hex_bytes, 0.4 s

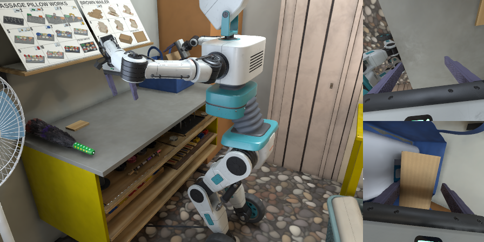R -102 415 2036, -73 52 44, -45 -85 27, 104. L -278 424 1242, 13 97 23, -86 0 51, 120. Base. Camera 624, -1 42 91, 100 2 0

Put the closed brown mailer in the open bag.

8016CD93BA57801802007800800800800800800107800800800
